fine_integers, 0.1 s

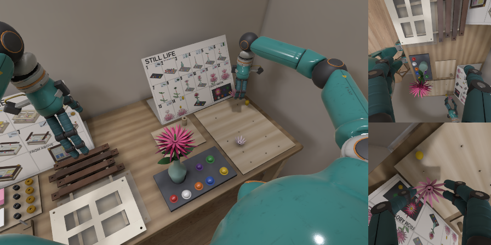R 598 -354 100, -5 4 -100, -84 55 6, 50, tips 0 -33 146, 12 34 147, -12 33 147. L 477 291 344, -4 -19 -98, 98 -18 -1, 126, tips 0 75 145, 12 -74 147, -12 -74 147. Base. Camera 47 227 750, 58 -32 -75, -49 -87 -1
59759,-35380,10048,14832,-27419,-951,4967,0,-3335,14560,1152,3403,14679,-1151,3279,14687,47711,29055,34427,23124,19331,-2282,12610,0,7514,14544,1151,-7407,14654,-1152,-7407,14654,0,0,0

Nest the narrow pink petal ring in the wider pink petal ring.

59401,-34597,14948,14236,-27748,-959,4608,0,-3085,14521,1151,3136,14677,-1152,3219,14703,47726,29076,34328,23142,19338,-2315,12610,0,7514,14544,1151,-7407,14654,-1152,-7407,14654,-2,15,0
